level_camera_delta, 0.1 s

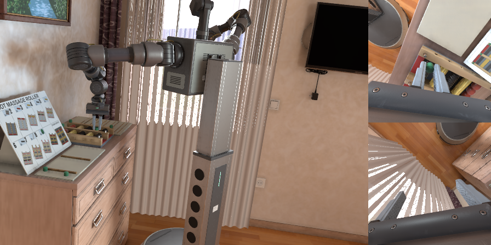R 154 254 2379, 0 100 0, -64 0 -77, 110. L -393 496 1717, 0 100 0, -99 0 -16, 17. Base. Camera 601, 3 24 97, 99 -11 0

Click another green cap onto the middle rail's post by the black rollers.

R500500500 L512500556501500499483 B500500500
